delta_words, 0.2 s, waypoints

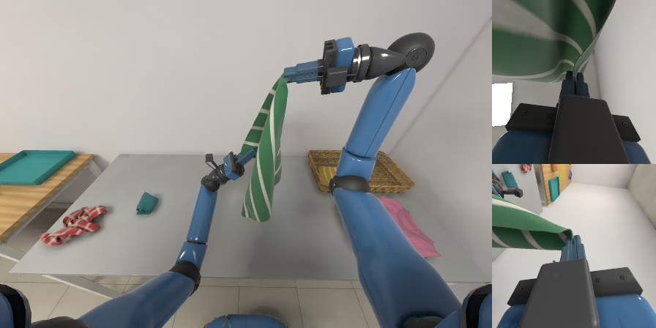R 103 105 432, -95 20 23, -25 -94 -23, 2. L 23 355 464, 74 -66 12, -19 -4 98, 6. Base. Head 0 42. Camera 1600, 0 67 74, 100 0 0

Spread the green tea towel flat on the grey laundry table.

R right 11 down 12 away 14 tipaway 2 tipright 2 close 2 L left 22 up 3 away 10 ccw 2 tipleft 6 close 6 B500500500 E500501
